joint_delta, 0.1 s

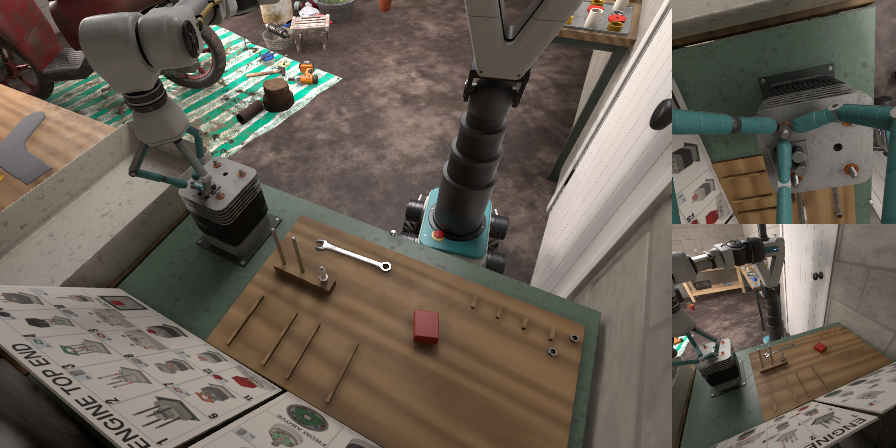R joints 72 76 -61 99 86 -98 -107, 523 -534 149, 0 0 -100, -62 78 0, 18, tips 0 -15 167, 13 8 168, -14 8 168. Torso joints 316. Base. Camera 905 -74 662, -57 -25 -78, -32 94 -7

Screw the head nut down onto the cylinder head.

R500499500498500500494491t500505500i496497500m504497500 B500500500
